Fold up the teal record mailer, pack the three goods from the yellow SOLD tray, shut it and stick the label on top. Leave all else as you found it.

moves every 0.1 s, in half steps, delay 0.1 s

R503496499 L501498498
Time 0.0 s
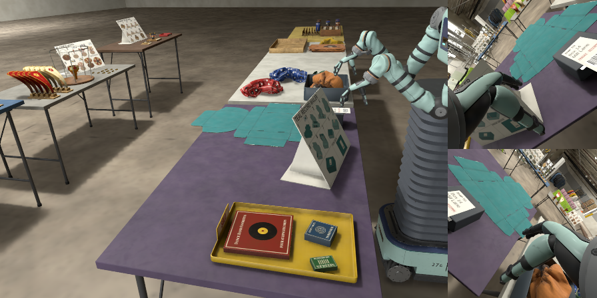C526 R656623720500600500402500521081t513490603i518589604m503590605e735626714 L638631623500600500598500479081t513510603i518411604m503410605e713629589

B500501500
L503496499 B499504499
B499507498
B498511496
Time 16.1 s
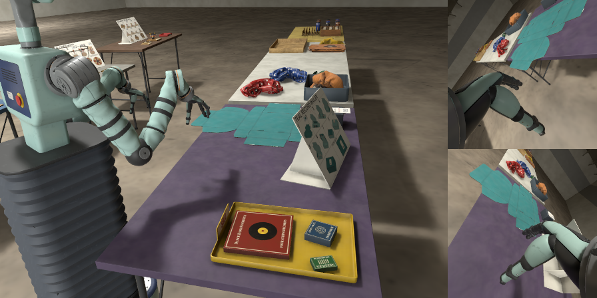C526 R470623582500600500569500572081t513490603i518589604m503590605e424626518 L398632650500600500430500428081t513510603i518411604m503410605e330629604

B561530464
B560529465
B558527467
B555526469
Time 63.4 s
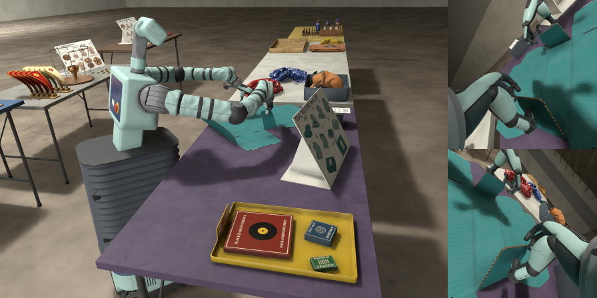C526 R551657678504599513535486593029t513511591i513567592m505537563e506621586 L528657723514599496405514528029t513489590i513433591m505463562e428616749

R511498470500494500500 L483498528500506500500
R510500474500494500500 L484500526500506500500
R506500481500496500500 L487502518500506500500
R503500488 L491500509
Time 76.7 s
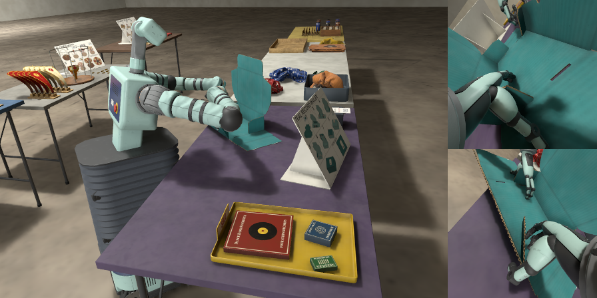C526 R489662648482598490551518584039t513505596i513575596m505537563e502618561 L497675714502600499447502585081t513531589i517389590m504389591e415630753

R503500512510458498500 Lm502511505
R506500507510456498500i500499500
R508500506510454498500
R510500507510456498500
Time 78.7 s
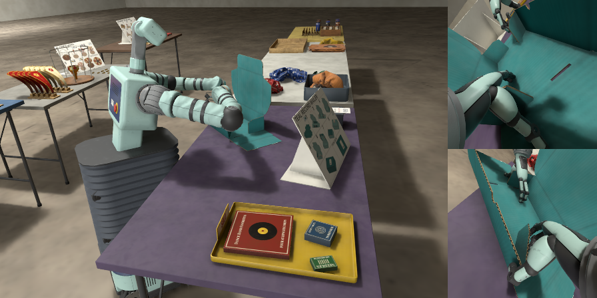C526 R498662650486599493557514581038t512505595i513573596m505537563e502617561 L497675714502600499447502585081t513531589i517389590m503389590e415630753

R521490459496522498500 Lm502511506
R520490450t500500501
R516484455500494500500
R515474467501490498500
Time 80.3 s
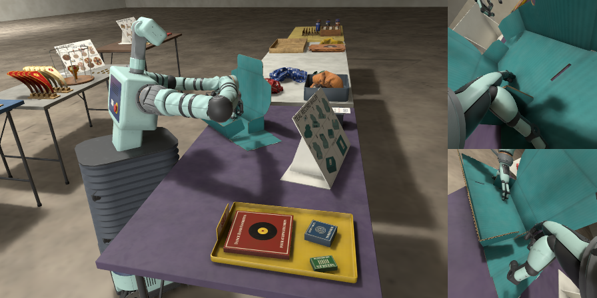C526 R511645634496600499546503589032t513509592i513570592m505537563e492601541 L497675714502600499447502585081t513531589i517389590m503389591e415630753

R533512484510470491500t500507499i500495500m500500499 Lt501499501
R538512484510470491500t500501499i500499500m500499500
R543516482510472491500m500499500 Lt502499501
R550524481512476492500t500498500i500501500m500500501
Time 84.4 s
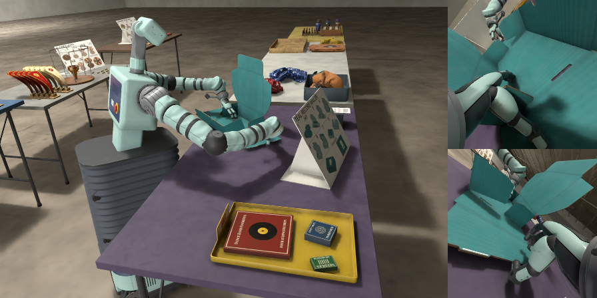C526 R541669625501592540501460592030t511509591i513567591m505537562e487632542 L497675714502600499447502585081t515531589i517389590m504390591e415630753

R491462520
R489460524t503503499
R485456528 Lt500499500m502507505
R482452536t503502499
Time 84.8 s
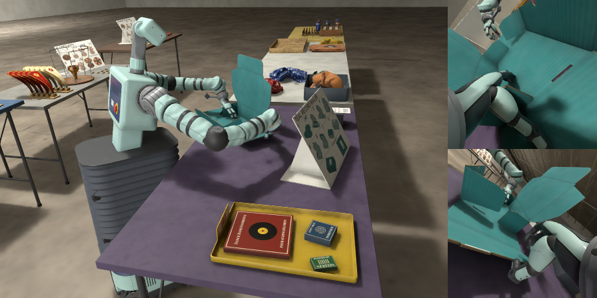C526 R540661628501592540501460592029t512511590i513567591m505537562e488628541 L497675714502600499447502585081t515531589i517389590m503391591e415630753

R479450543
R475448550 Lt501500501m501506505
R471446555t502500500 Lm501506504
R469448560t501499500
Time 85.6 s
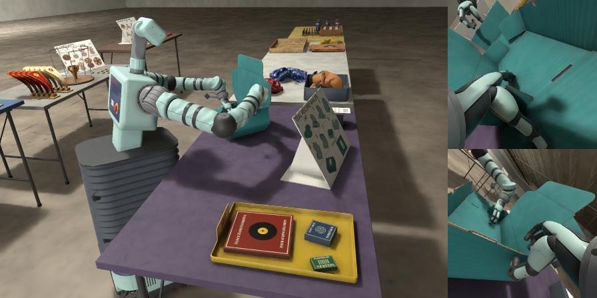C526 R528641650501592540501460592028t515512590i513567591m505537562e496618548 L497675714502600499447502585081t515532589i517389590m504390591e415630753

R479502552487500501500
R489504530e516486529 Lt501500501
Rt499500500e505492509 Lm501505503
R500500500500502500500
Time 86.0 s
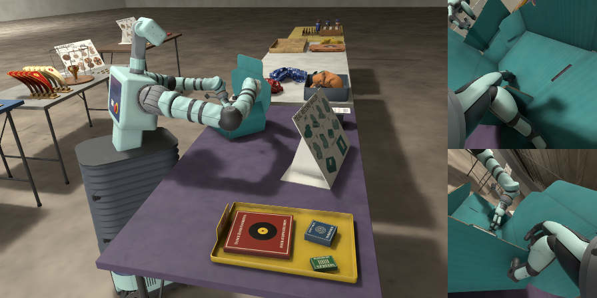C526 R523640661500594534501466594029t514511590i513567591m505537562e501615556 L496675715502600499447502585081t515531588i517389590m504390591e415630753

Rt499500500 Lt500499501
hold
Lt499499500m501504503
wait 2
Lt500499501
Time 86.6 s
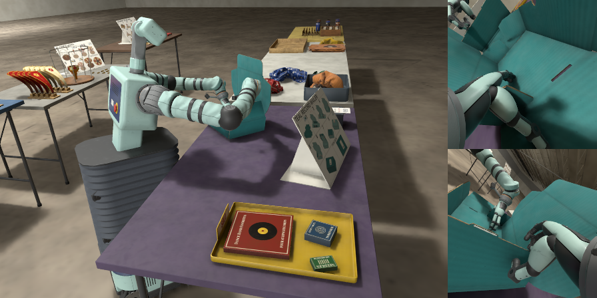C526 R523640661501594534502466594029t513511590i513567591m505537562e501615556 L496675714502600499447502585081t514531588i517389590m503390591e415630753

R501500503 Lt501499501
hold
R499500502 Lm501504504
Lm501503504
R508500486498498499500t501500500
R522500461496498500500 Lt501499501
R530500439495500502500 Lt501500501
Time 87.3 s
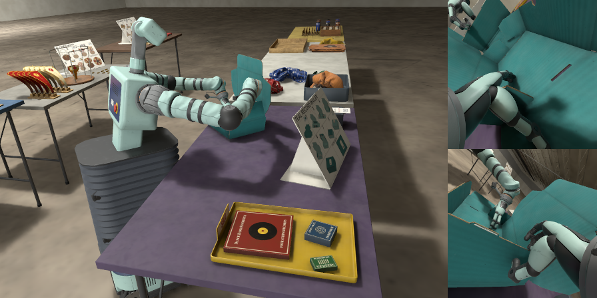C526 R525640659501594533501467594029t513511591i513567591m505537562e501615556 L496675715502600499447502585081t515531588i517389590m504389591e415630753

R533498427496500500500 Lm501504503
R516488424496502500500
R489476423
R480472423497502501500 Lt500499500m501503502
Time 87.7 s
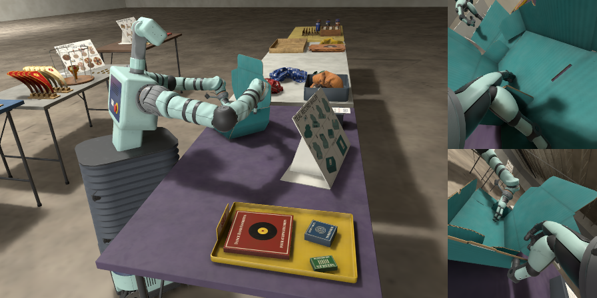C526 R528638640501595530502470595029t513511591i513567591m505537562e494609542 L497675715502600499447502585081t515531589i517389590m504390591e415630753

R493480427497504501500 Lt499499500
R513494427498506499500
R529508421500508500500
R534516423502508501500 Lt501499501m501503503
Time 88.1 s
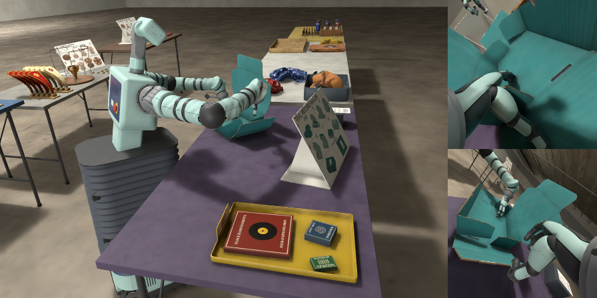C526 R529636626502596529505471595029t513511591i513567591m505537562e487604534 L496675715502600499447502585081t514531588i517389590m503390591e415630753

R534518430502510501500
R525512450
R512506477
R502502495 Lm501502503
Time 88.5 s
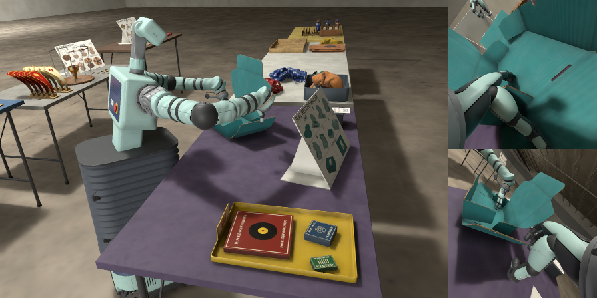C526 R536639612504595531511469595029t513511591i513567591m505537562e480602528 L496675715502600499447502585081t515531588i517389590m503390591e415630753

R500498500500502500500
Lt501499501
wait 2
Rt500500501i500501502
Rt501497506i500506508m499500510
Rt502490511i502513512m499512529
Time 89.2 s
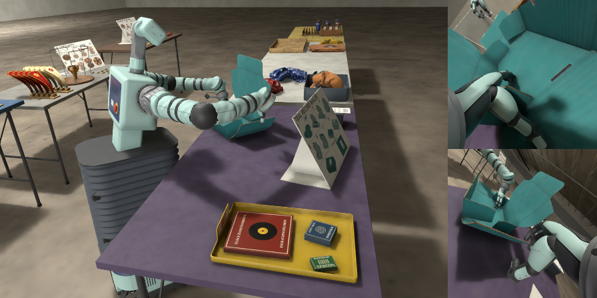C526 R536639612504595531511469594030t513511591i513569593m505537563e480602528 L496675715502600499447502585081t515531588i517389590m504389591e415630753

Rt499483511i503516510m498531539
Rt500483506i504512505m499548530 Lt502499501
Rt499490502i502505501m499536513
Rt499496500i502503499m500522501 Lm501503502
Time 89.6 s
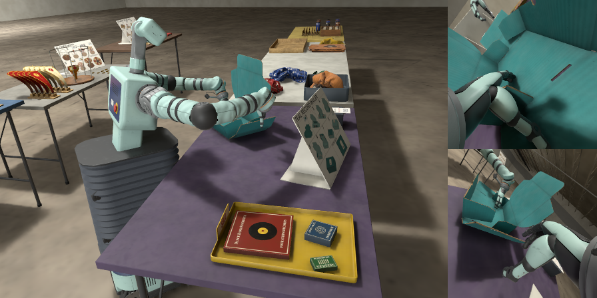C526 R536639612504595531511469594075t514493603i516587605m503574605e480602528 L496675715502600499447502585081t515531588i517389590m504389591e415630753

Rt499498500m500511500
Ri501502500
Rm500503500 Lt501499501
Rt500503501i500498501
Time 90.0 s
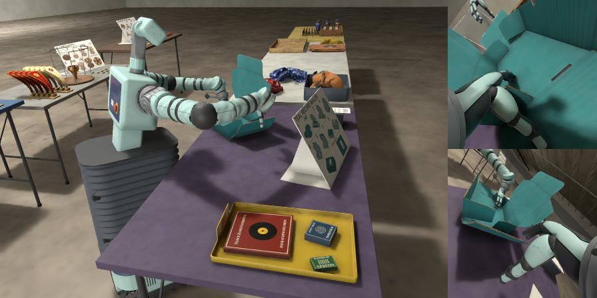C526 R536639612504595531511469594081t513490603i518590604m503589606e480602528 L496675715502600499447502585081t515531588i517389590m504389590e415630753

R499514502t500510501i500489501m500494499e502506501 Lm501503503
R497540501500498500500t500511501i500485501m500488500e502520501
R498556499502496501500t500512500i500487500m500487500e502538501 Lt501499501
R500562500504496500500t500511500i500489500m500487501e503546503
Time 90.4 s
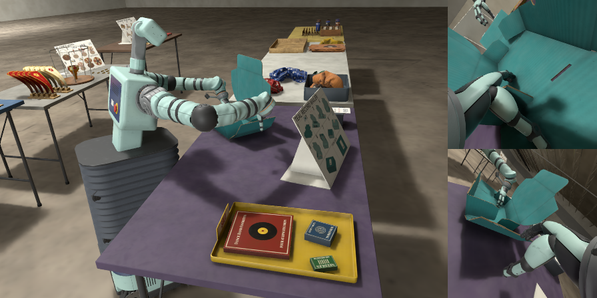C526 R536647612503595531510468594063t513501605i518575605m503579605e480605528 L496675715502600499447502585081t515531589i517389590m504389590e415630753

R496552505t500510500i500495500m500489500 Lt500499501
R493526510503498499500t500506500i500496500m500495500
R487510525504498500500t500501500i500499500m500500499
R478502545507500499500t500511499i500491499m500497499
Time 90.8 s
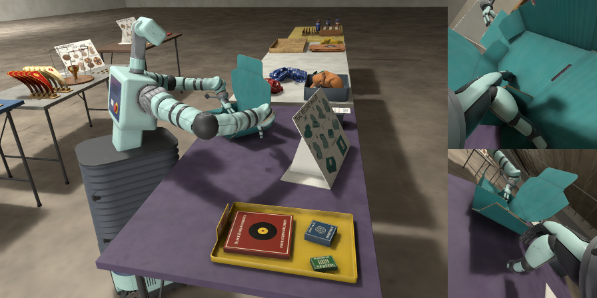C526 R534655615503594535508465593047t513510605i518569605m503570605e481612529 L496675715502600499447502585081t515531589i517389590m504389590e415630753

R474496554t500501500i500499500m500498500
R475492552503498499500t500511498i500493499m500495500
R475488550504496500500t500496500i500504500m500500501
R476486548504494500500i500503500 Lt500499501
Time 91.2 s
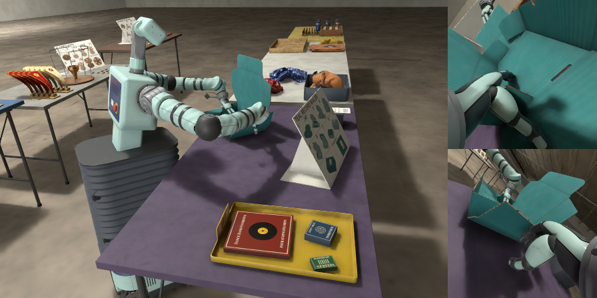C526 R529654625503593537507462592035t513517604i518563605m503566605e483613531 L496675715502600499447502585081t515531589i517389590m504389590e415630753

R478482545503492499500
R480480546504490500500
R479482547506488501500
R481484546504486502500
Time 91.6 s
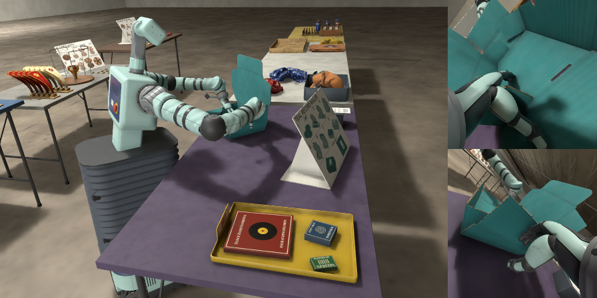C526 R524650636500591541500459591043t513511604i517567605m503568606e487616536 L496675715502600499447502585081t515531589i517389590m504389590e415630753

R482486549502482501500 Lt499499501
R482488551502478501500e530518542
R482494551500476500500i501502501e532516547 Lm500504504
R482502549496476498500i501503501
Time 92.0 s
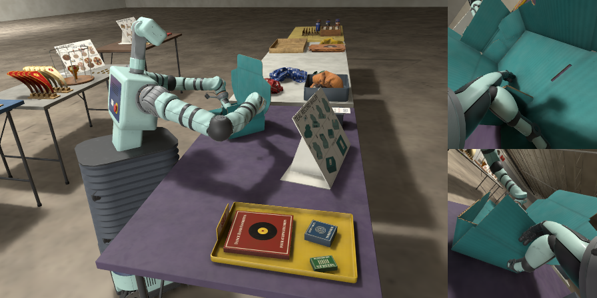C526 R520648645494591542488458590043t513511604i517566605m503568606e492619542 L496675715502600499447502585081t515531589i517389590m504389590e415630753

R484514545495478498500
R486524542492480499500
R490526528492484499500i501508500
R497518512495492498500i500508500 Lm501504503
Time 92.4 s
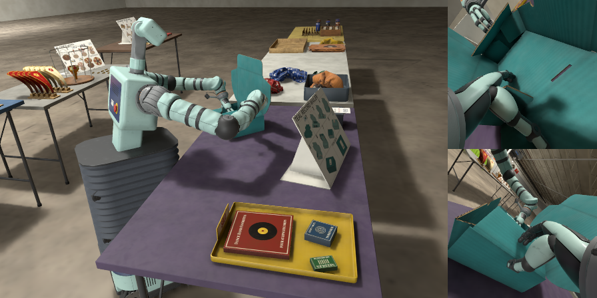C526 R517651654489593536473462589042t513511604i518564605m503568606e498623553 L496675714502600499447502585081t514531589i517389590m503389591e415630753

R503512499496498498500i500507500
R505510494496498498500i499500500
R504508495i500497500m500499500 L497516501
Lt500499500
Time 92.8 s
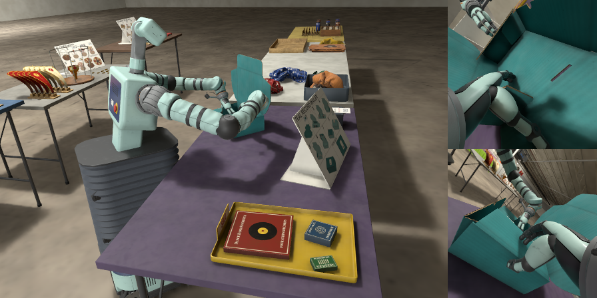C526 R517653654489593534469464588047t513511604i518570605m504570605e499624555 L496675715502600499447502585081t514531589i517389590m503389591e415630753

Rm500496500
Ri500498500
Rm500496500 Lt501500501
Ri500498500m500495500 L497498503
Ri500497500 L497472503
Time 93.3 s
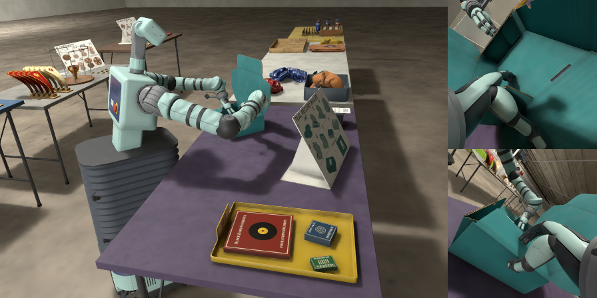C526 R517653654488593534469464588046t513511604i518569605m504570605e499624556 L496675715502600499447502585081t514531588i517389590m503389591e415630753

Rm499494500 L497444503503498503500
L493428501501496503500t499500500m500499499
L487426490500484500500t498500500m499497497
R498502495i500501500 L478430477500468500500
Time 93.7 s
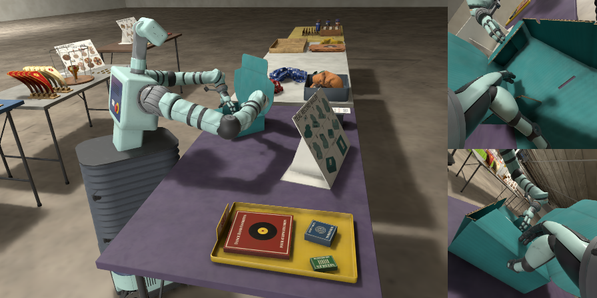C526 R518653654488593534469464588044t513511604i518566605m503568605e499624555 L495662714500600501442500582081t514531589i517389590m504391592e414622757

Rm500495500 L470442469500454500500
L467458461500448500500
L465476456497446501500
L462492452497446501500
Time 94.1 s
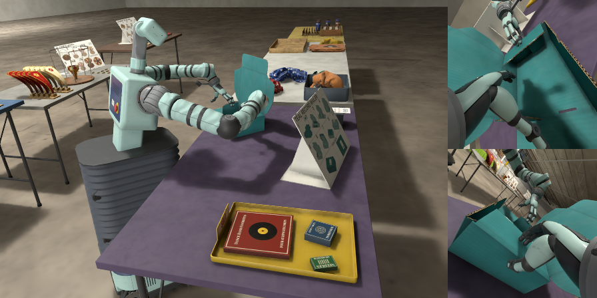C526 R517653654489593534469464588044t513511604i518567605m503568606e499624555 L488652707500600501416500555081t513531589i517389590m503390591e409613761

L460504447499446502500
Rm501495499 L460508443500446500500
L461512441498446499500
L463516442498448499500
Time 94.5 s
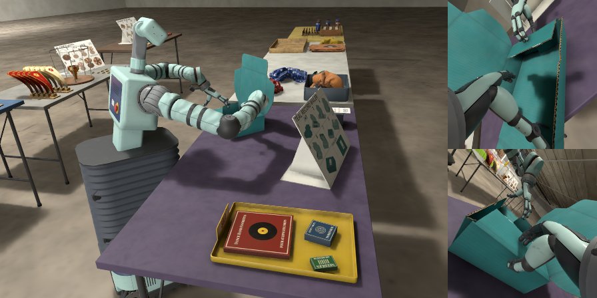C526 R517653654489593534470464588044t513511604i518567605m503568605e499624555 L480654696500600501402500521081t513531589i517389590m503390591e411612760

L465534447497450501500
L467558450500450500500
L476566461500462500500
L490558478500478500500
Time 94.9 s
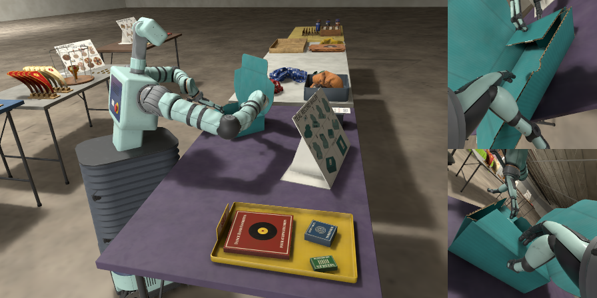C526 R517653654489593534470464588044t513511604i518567605m503567605e499624555 L473664685500600501401500484081t513531589i517389590m503390591e423617753

L503542497500490500500
L515524507
L521510512
L528502515
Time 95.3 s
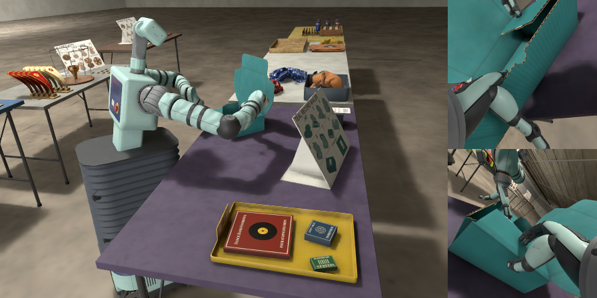C526 R518653654489593534470464588044t513511604i518567605m503567605e499624555 L476672685500600500403500478081t513531589i517389590m503390591e425624749

L527500514
Rm501496500 L516500509
L506504505
R499502497 L501510503
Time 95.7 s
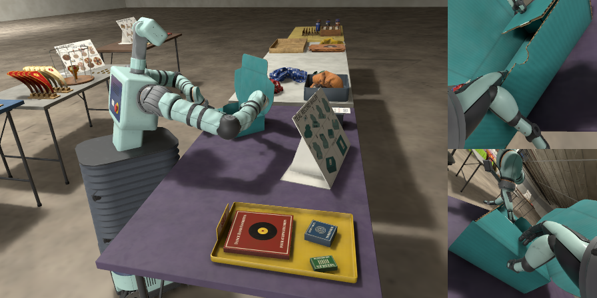C526 R518653654489593534470464588043t513511604i518567605m504566605e498624555 L480673687500600501403500478081t513531589i517389590m503390591e425624749

Rm500498500 L500510500t499500499
R499504497497500501500 L500506500
R501508498492498499500 L498506499
R500516500483496494500m500498500
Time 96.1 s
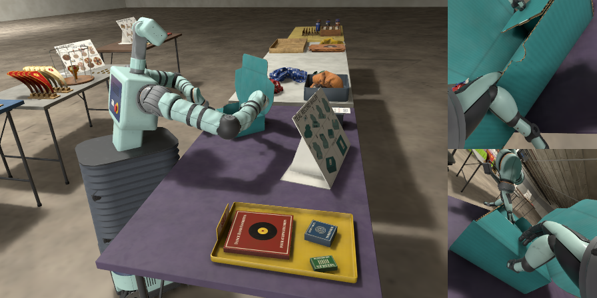C526 R518654654488594533469465589044t513511604i518567605m504567605e499624555 L480674687500600500403501478081t512531588i517389590m503390591e425625749

R500516500483496494500m500498500
R500510500
R500504500496498498500m500499500
Lt500500501
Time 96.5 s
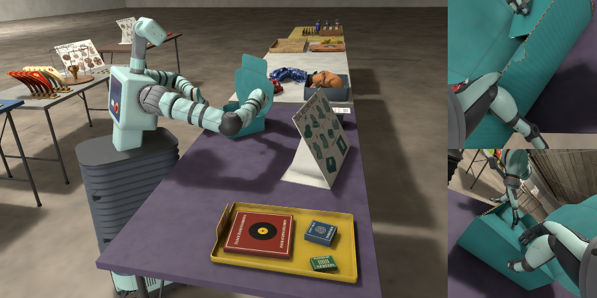C526 R518656654490596525466474590044t513511604i518567605m504566605e500622558 L480674687500600500403500478081t512531588i517389590m503390591e425625749

hold
L497504501
Rm500500501
R497506503491500496500
R495512511479496493500 Lt501500500
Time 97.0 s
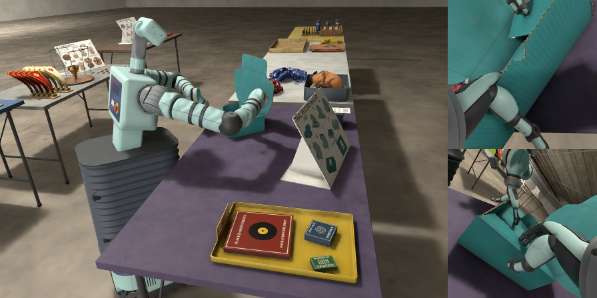C526 R518657654492597522465477591044t513511604i518567605m504567605e501621559 L480674687500600500403500478081t512531589i517389590m503390591e424625749

R493518515474494490500m500500501
R494524513474492489500
R495526511480494491500m500499500
R497528507485498493500
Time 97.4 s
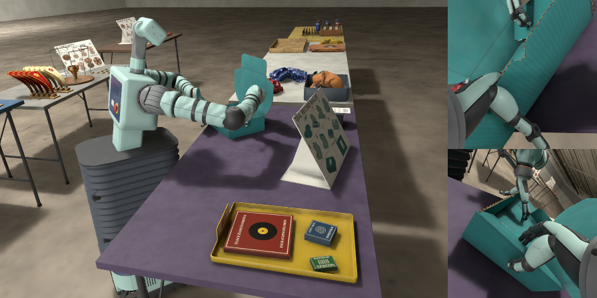C526 R517662657498600505459495591045t513511604i518568605m504568606e504619567 L480674687500600500403500478081t513531589i517389590m503390591e425625749

R499530502489500495500
R501530498
R500524496 Lt499500499
hold
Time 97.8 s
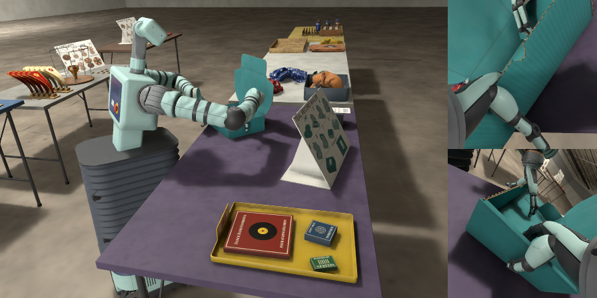C526 R517668657500600500459500591045t513511604i518568605m504568606e504620568 L480674687500600500403500478081t513531589i517389590m503390591e425625749

hold
hold
R502498496t500508499i500495499m500497499
R505498494504500502500
R508498493i500495500 Lt500500501
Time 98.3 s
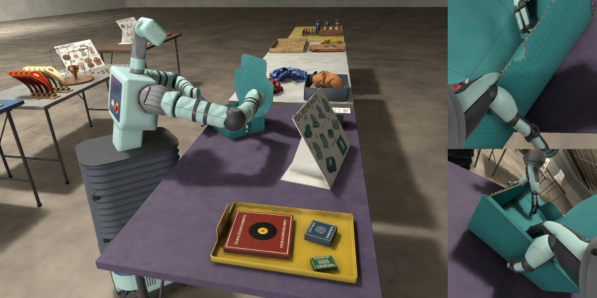C526 R517668656500600500459500591043t513512604i518567605m504568605e504621568 L480674687500600500403500478081t513531588i517389590m503390591e425625749

R509496491504500502500t500504500i500495500m500496500
R505494494504500502500t500503500m500496500
R502492496504500502500t500503500i499495500m500496500
R502492496504500502500t500504499i499494499m500495499
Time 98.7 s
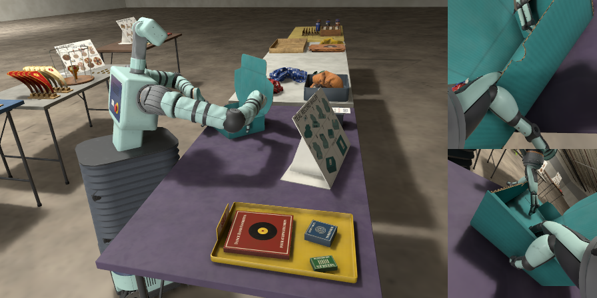C526 R519668655498600503458496591033t513520604i518564605m504565605e503622566 L480674687500600500403500478081t513531589i517389590m503390591e425625749

R502492496504500502500t500505499i500493499m500495499
R500494496t500506499i500493499m500495499
R500494496502500501500t500505499i500493499m500495499 Lt501500500
Rt500506499i500492499m500495499
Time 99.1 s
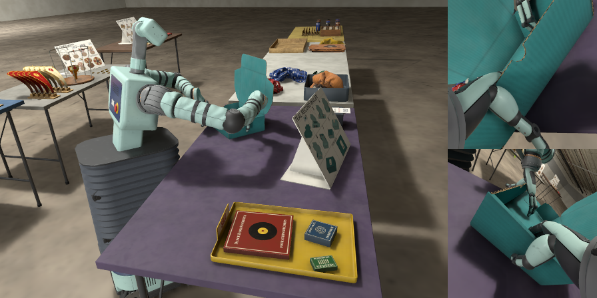C526 R519667654497600505458494591025t513524603i518561605m504562605e503622566 L480674687500600500403500478081t513531589i517389590m503390591e425625749

R500496500t501507498i500491498m500495499
R500496500t501508498m500494499
R498498499t501510498i499490498 L498498499t500500499
Rt501511497m500494499
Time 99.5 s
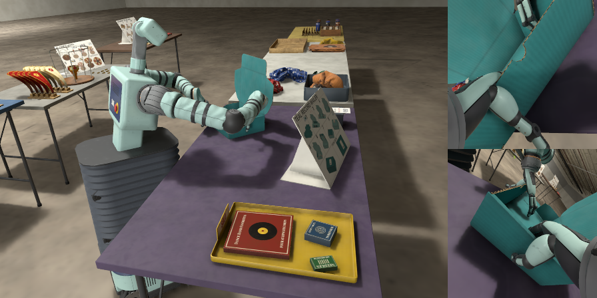C526 R519667654497600505458494591023t513525603i518559605m504560605e503622565 L480674687500600500403500478081t513531589i517389590m503390591e425625749

Rt501513497i500489498m500494499
Rt501514495i500488497m500493498 Lt499500500
Rt501516495i500487497m500492498
Rt501517494
